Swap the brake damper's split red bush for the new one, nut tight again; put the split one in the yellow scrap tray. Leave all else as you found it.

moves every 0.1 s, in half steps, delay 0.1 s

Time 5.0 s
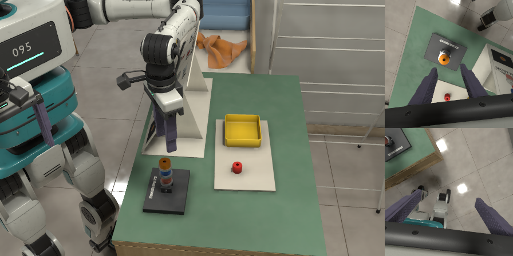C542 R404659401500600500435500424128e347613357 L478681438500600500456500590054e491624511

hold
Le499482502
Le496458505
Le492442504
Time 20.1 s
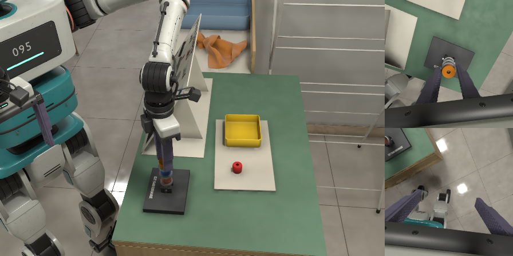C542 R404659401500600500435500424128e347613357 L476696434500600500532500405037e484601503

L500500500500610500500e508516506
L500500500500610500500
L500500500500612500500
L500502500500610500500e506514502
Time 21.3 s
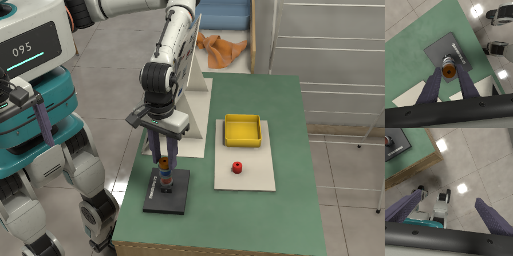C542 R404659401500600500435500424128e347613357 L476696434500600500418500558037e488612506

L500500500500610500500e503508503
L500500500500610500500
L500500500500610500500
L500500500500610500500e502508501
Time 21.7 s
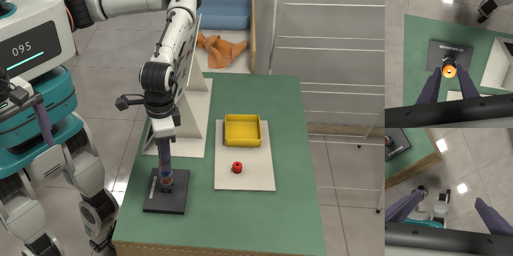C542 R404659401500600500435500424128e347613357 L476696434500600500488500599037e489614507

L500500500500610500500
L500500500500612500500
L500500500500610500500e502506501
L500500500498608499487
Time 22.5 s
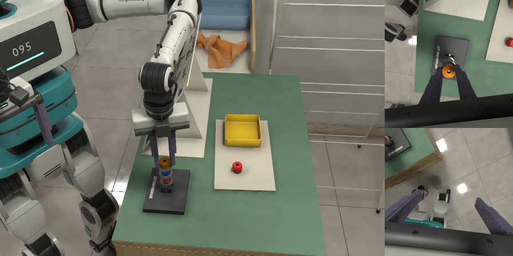C542 R404659401500600500435500424128e347613357 L476696434500600500599500517029e490618507

hold
L500500500500500500494
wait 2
L500500500500464500500
L500500500500428500500
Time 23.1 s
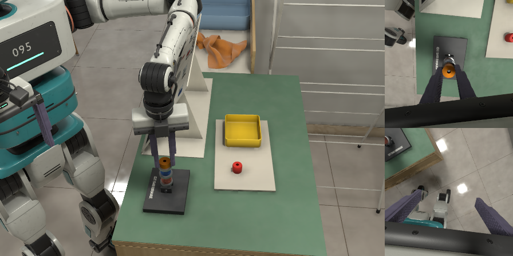C542 R404659401500600500435500424128e347613357 L476696434500600500598500517029e490618507

L500500500500406500500e498492499
L500500500500396500500
L500500500500390500500
L500500500500390500500e499490502
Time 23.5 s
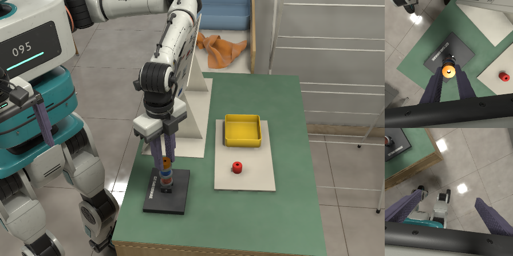C542 R404659401500600500435500424128e347613357 L476696434500600500562500579029e489617507

L500500500500390500500
L500500500500390500500e497486497
L500500500500390500500
L500500500500390500500
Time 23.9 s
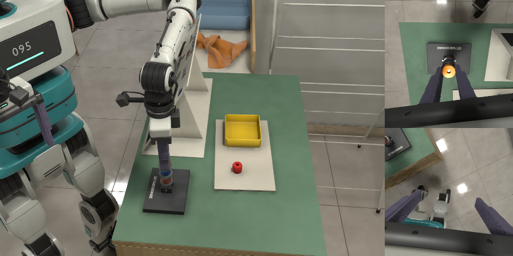C542 R404659401500600500435500424128e347613357 L476696434500600500483500599029e489614507

L500500500500388500500e497490497
L498500499500388500500
L498500499500390500500e495484496
L500500500500390500500
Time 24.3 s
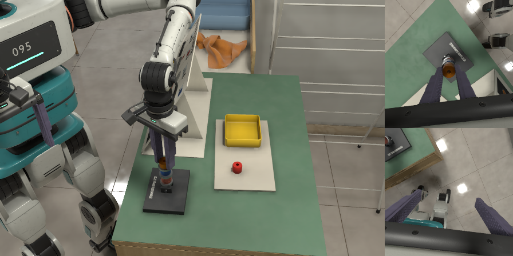C542 R404659401500600500435500424128e347613357 L476696434500600500415500553029e488613506

L500500500500390500500
L501500498500390500500e494484495
L501500498500390500500
L501500498500390500500
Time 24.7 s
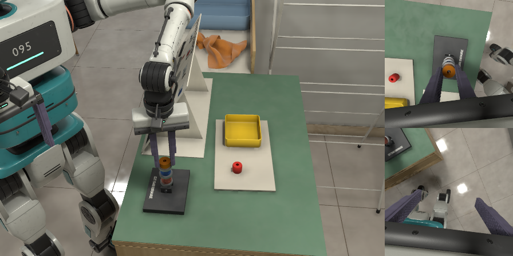C542 R404659401500600500435500424128e347613357 L476696434500600500404500473029e487609506

L501500498500390500500e494484495
L501500498500388500500
L501500498500388500500
L501500498500390500500e492482494
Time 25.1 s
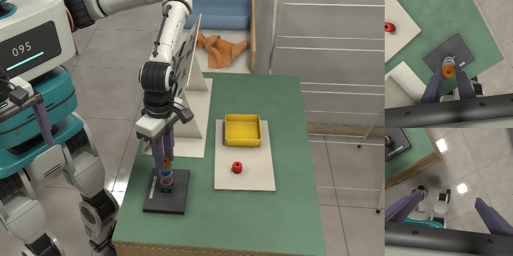C542 R404659401500600500435500424128e347613357 L476696434500600500456500410029e486606505

L501500498500390500500
L501500498500390500500
L500500500500390500500e489478494
L500500500500392500514
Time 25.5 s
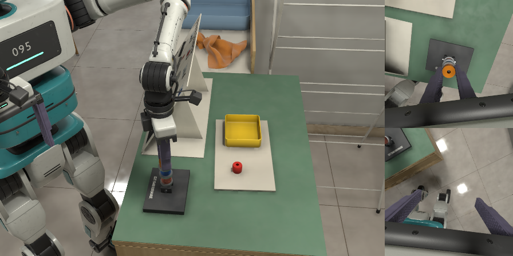C542 R404659401500600500435500424128e347613357 L476696434499600500537500407029e485603504

L500500500501400498508
L500500500501416498500
L500500500500450500500
hold
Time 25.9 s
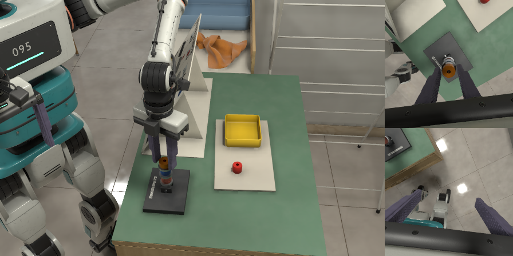C542 R404659401500600500435500424128e347613357 L476696434500600500587500451037e483599502

hold
hold
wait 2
L500500500500536500500e500500500
L500500500500572500500
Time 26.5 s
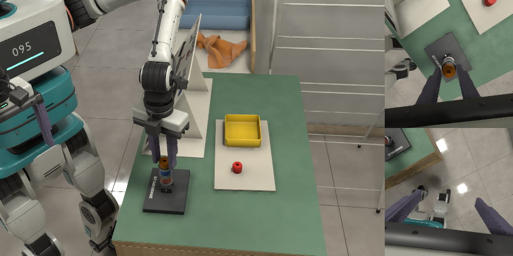C542 R404659401500600500435500424128e347613357 L476696434500600500588500453037e483599503

L500500500500594500500
L502500501500604500500e511520506
L500500500500608500500
L500500500500610500500e507518503
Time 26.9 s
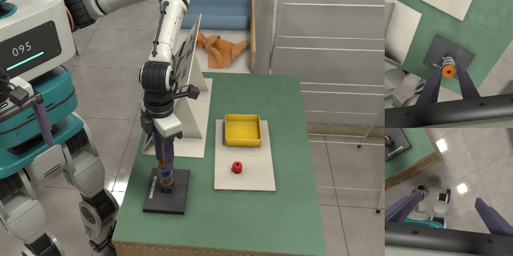C542 R404659401500600500435500424128e347613357 L476696434500600500541500409037e484602504

L500502500500610500500
L500502500500610500500
L500500500500610500500e506514502
L500500500500610500500
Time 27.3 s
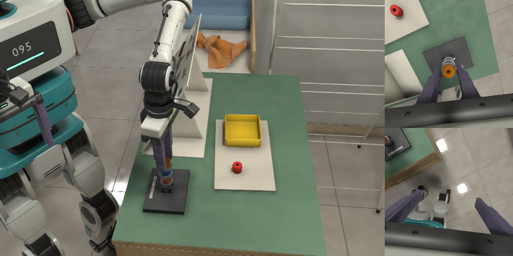C542 R404659401500600500435500424128e347613357 L476696434500600500460500408037e486606505

L500500500500610500500e504512501
L500500500500610500500
L500500500500612500500
L500500500500612500500e503510503
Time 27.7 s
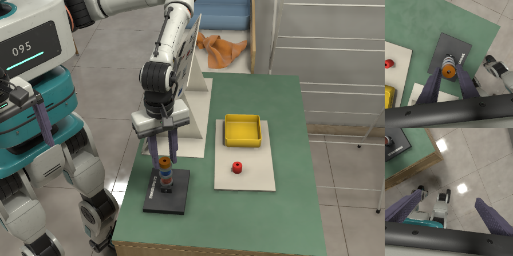C542 R404659401500600500435500424128e347613357 L476696434500600500405500468037e487609506

L500500500500610500500
L501500498498610499500
L502500501498610499500e503510503
L499500502500610500500
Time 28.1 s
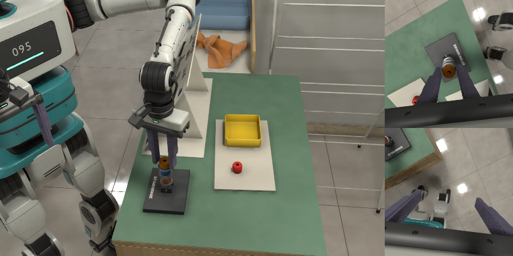C542 R404659401500600500435500424128e347613357 L476696434500600500413500549037e488612506

L500500500500610500500
L501500498500610500500e502508501
L500500500500610500500
L498500499498610499500e502506501
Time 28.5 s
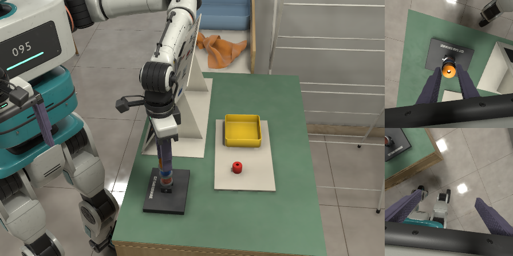C542 R404659401500600500435500424128e347613357 L476696434500600500478500598037e489615507

L500500500500610500500
L500500500500610500500
L500502500500610500500e502508501
L500500500500608500487
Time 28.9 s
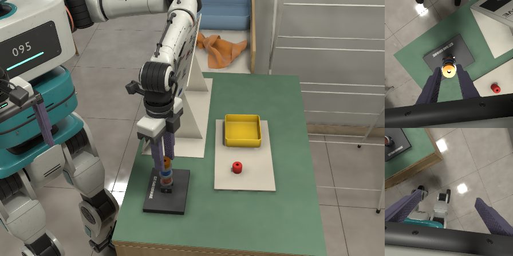C542 R404659401500600500435500424128e347613357 L476696434500600500558500582037e489617507

L500500500500600500500
L500500500500584500500e502506501
L500500500500548500500
L500500500500516500500
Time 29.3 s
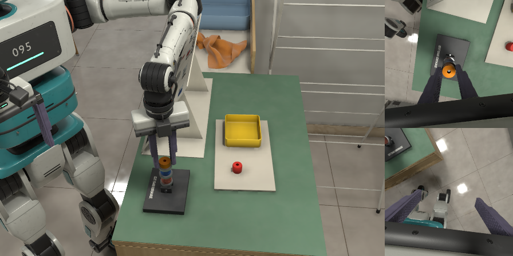C542 R404659401500600500435500424128e347613357 L476696434500600500598500521029e490618507

hold
L500500500500500500493
L500500500500500500504
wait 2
L500500500500464500500
L500500500500428500500e499490502
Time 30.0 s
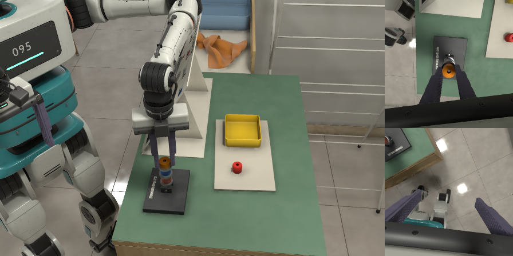C542 R404659401500600500435500424128e347613357 L476696434500600500599500514029e490618507

L500500500500406500500
L500500500500396500500
L500500500500390500500e499492502
L500500500500390500500
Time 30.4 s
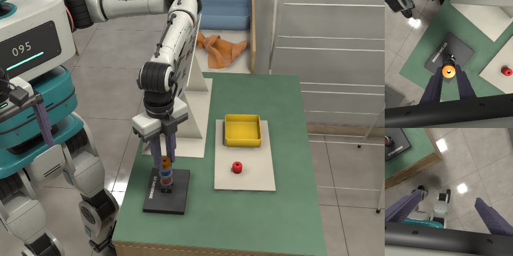C542 R404659401500600500435500424128e347613357 L476696434500600500570500572029e490617507

L500500500500390500500e497486497
L500500500500390500500
L500500500500390500500
L500500500500388500500e497488497
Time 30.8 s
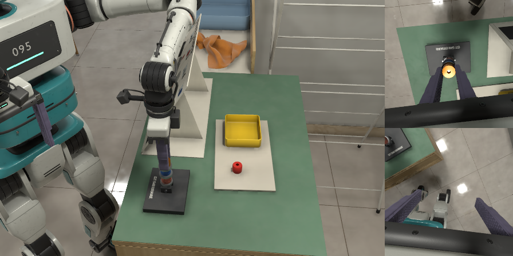C542 R404659401500600500435500424128e347613357 L476696434500600500494500600029e489615507

L498500499500388500500
L498500499500390500500
L498500499500390500500e495486496
L500500500500390500500
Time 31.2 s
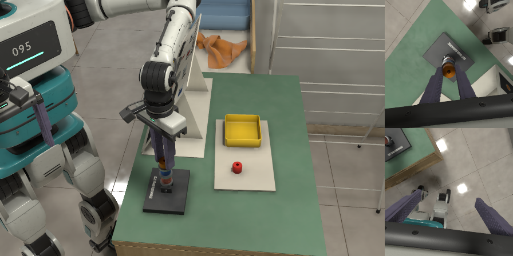C542 R404659401500600500435500424128e347613357 L476696434500600500421500562029e489613507

L500500500500390500500
L501500498500390500500e494482495
L501500498500390500500
L501500498500390500500
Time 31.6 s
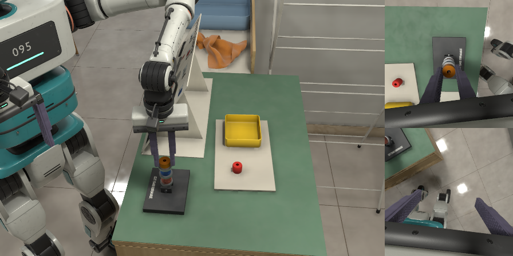C542 R404659401500600500435500424128e347613357 L476696434500600500401500483029e488609506

L501500498500390500500e494484495
L501500498500388500500
L501500498500388500500
L501500498500390500500e492484494
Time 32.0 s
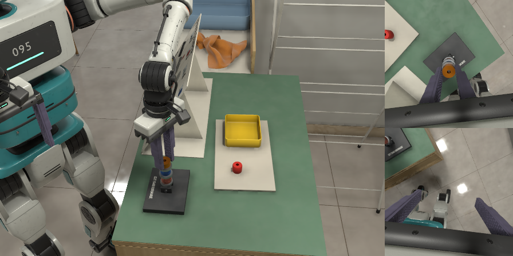C542 R404659401500600500435500424128e347613357 L476696434500600500447500415029e486606505

L501500498500390500500
L501500498500390500500e491480492
L501500498500390500500
L500500500500392500514
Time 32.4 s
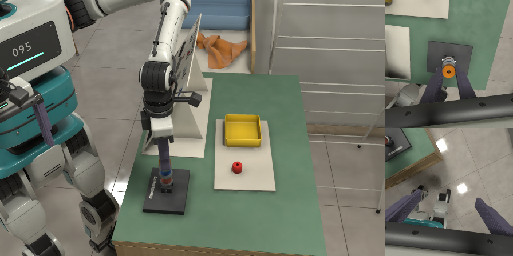C542 R404659401500600500435500424128e347613357 L476696434500600500527500404029e485602504

L500500500500400500508e489480494
L500500500500416500500
L500500500500450500500
hold
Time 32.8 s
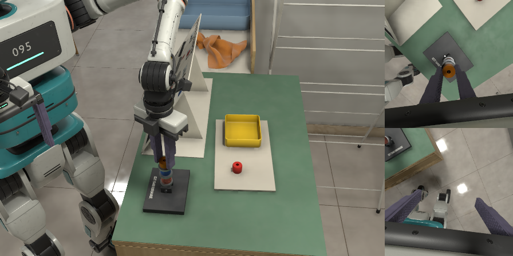C542 R404659401500600500435500424128e347613357 L476696434500600500585500447033e483599503

hold
hold
hold
hold
L500500500500534500500
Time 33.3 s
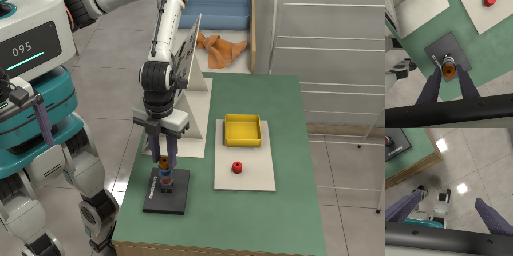C542 R404659401500600500435500424128e347613357 L476696434500600500588500453037e483598503

L500500500500572500500e507512503
L502500501500594500500
L500500500500604500500
L500500500500610500500e507518503
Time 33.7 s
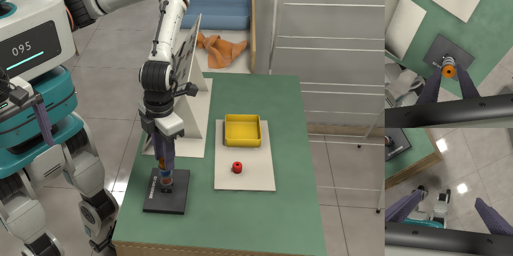C542 R404659401500600500435500424128e347613357 L476696434500600500551500414037e484601504

L500500500500610500500
L500500500500610500500
L500502500501610498500e506516502
L500500500500610500500
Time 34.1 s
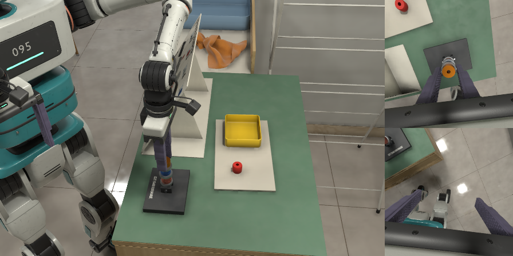C542 R404659401500600500435500424128e347613357 L476696434500600500470500405037e486605505

L500500500500610500500e504512501
L502500501500610500500
L500500500500612500500
L500502500500610500500e503510500
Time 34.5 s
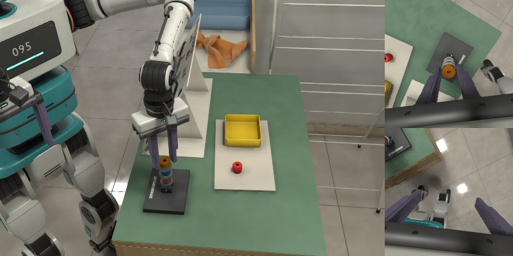C542 R404659401500600500435500424128e347613357 L476696434500600500409500458037e487608506

L500500500501610498500
L500500500501610498500
L500500500500610500500
L500500500500610500500e503510503
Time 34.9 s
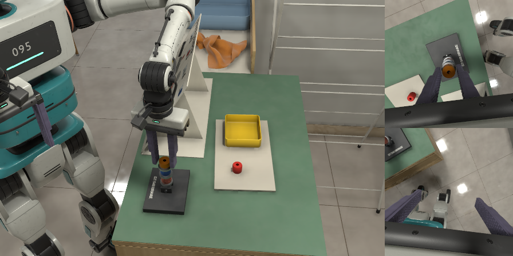C542 R404659401500600500435500424128e347613357 L476696434500600500408500540037e488611506

L500500500500610500500
L500500500500610500500e502506501
L500500500500610500500
L500500500500610500500
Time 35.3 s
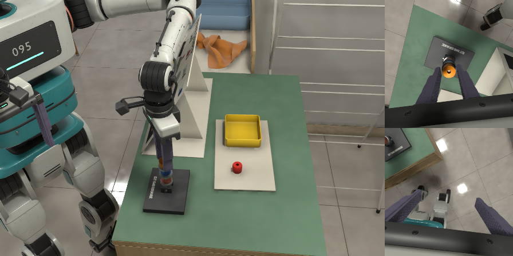C542 R404659401500600500435500424128e347613357 L476696434500600500468500595037e489614506

L500500500500610500500e502508501
L500500500500610500500
L500500500500610500500
L500500500499610502500e502506501
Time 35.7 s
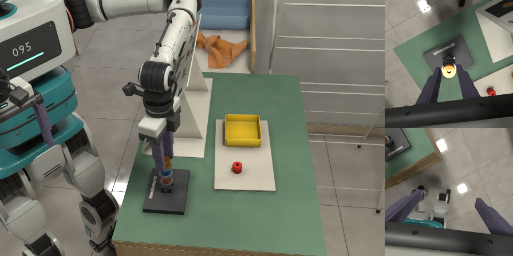C542 R404659401500600500435500424128e347613357 L476696434500600500549500587037e489616507

L500500500499610502487
L500500500500600500500
L500502500500582500500
L500500500500548500500e500500500
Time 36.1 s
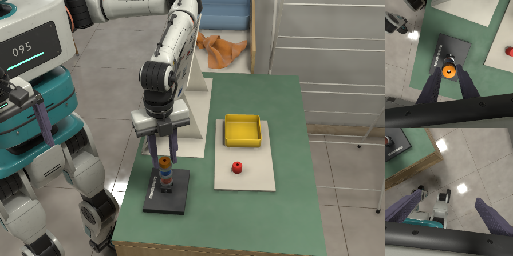C542 R404659401500600500435500424128e347613357 L476696434500600500596500528033e490618507

L500500500500518500500
hold
L500500500500500500494
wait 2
L500500500500466500500
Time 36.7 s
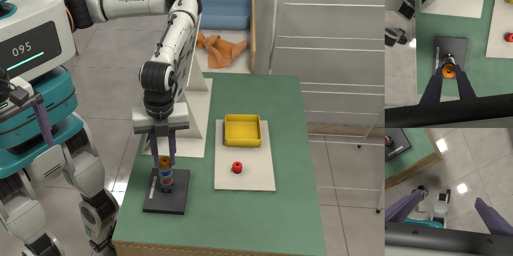C542 R404659401500600500435500424128e347613357 L476696434500600500599500514029e490618507

L500500500500430500500
L500500500500410500500e498490499
L500500500500400500500
L500500500500396500500
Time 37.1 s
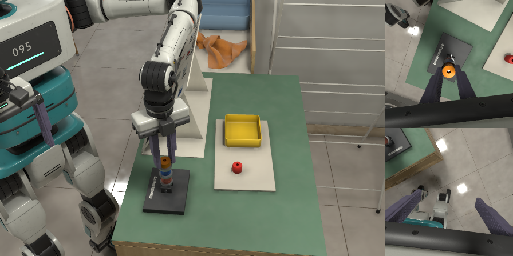C542 R404659401500600500435500424128e347613357 L476696434500600500584500554029e490617507

L500500500500396500500e497488497
L500500500500396500500
L500500500500396500500
L500500500500396500500e497488497
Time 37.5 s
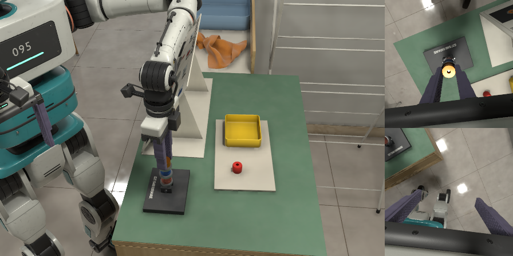C542 R404659401500600500435500424128e347613357 L476696434500600500521500598029e489615507

L500500500500394500500
L500500500500394500500
L500500500500396500500e497490495
L500500500500396500500
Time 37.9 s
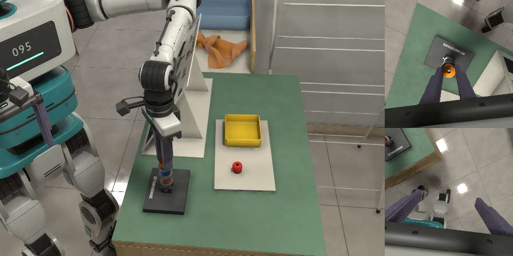C542 R404659401500600500435500424128e347613357 L476696434500600500444500583029e489614507

L500500500500396500500e495486496
L500500500500396500500
L500500500500394500500
L500498500500394500500e495486493
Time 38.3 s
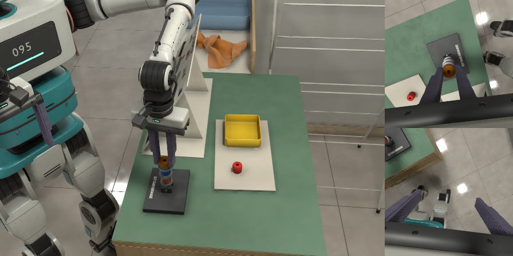C542 R404659401500600500435500424128e347613357 L476696434500600500402500519029e488611506

L500498500500396500500
L501498498500396500500e495488493
L501498498500394500500
L500500500500394500500e493480497
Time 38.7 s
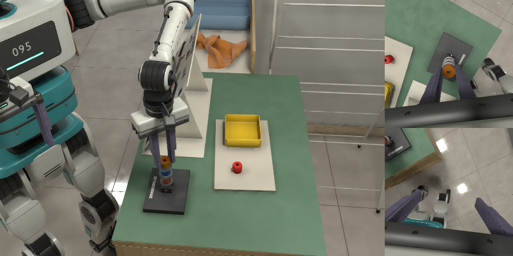C542 R404659401500600500435500424128e347613357 L476695434500600500418500443029e487608505

L500500500500398500500
L500496500500408500500
L500496500499420502500
L500498500500452500500
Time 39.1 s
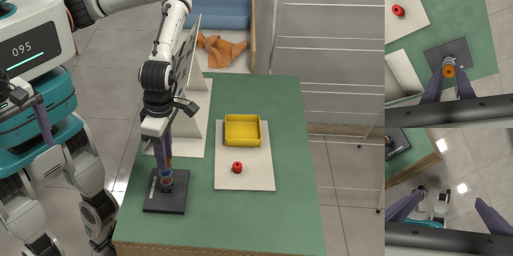C542 R404659401500600500435500424128e347613357 L476695434500600501479501402029e486605505

L500500500500484500500
hold
hold
L500490500e496488502
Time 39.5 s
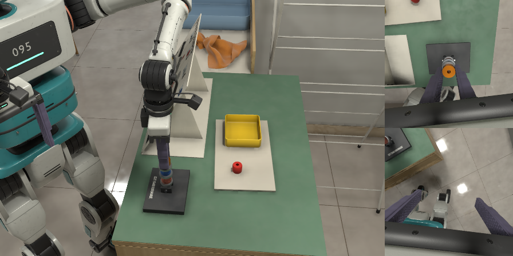C542 R404659401500600500435500424128e347613357 L476695434500600500501500400029e486604505

L503482497500498500500
L518478478500488500500
L538482456500476500500
L552506439500466500500
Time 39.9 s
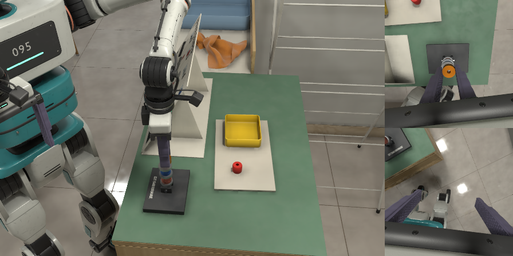C542 R404659401500600500435500424128e347613357 L478692432500600500505500400029e485603504

L559534430500462500500
L559554430498460499500e482546427
L556568437500458497500
L546582450498460496500
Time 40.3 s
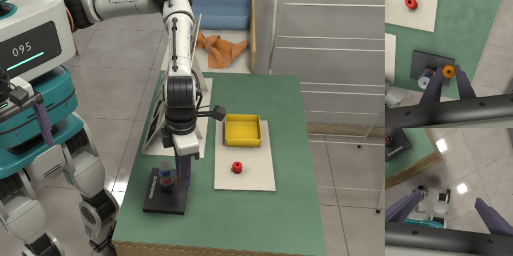C542 R404659401500600500435500424128e347613357 L490697418498600501532501405029e482610489

L536592459498460496500
L524590473497464497500
L513580487498470499500
L507558495498482499500
